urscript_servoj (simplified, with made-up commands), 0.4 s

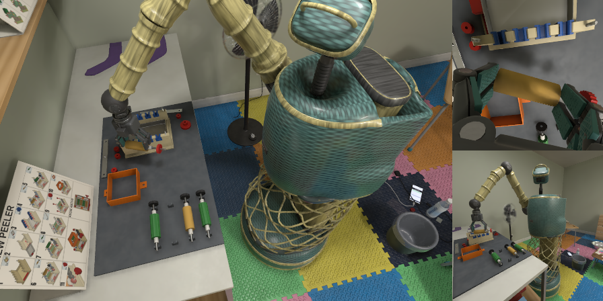R joints 149 -3 4 110 3 -39 115, 697 -164 170, 0 1 -100, -92 38 0, 92. Torso joints 554. Base. Camera 434 568 1012, -9 -58 -81, -98 20 -4
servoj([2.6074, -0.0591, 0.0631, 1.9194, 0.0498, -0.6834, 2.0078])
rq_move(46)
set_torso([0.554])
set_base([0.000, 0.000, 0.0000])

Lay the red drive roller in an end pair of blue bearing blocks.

servoj([2.5924, -0.0840, -0.1207, 1.8521, 0.2018, -0.7608, 2.2850])
rq_move(71)
set_base([0.000, 0.000, -0.0004])
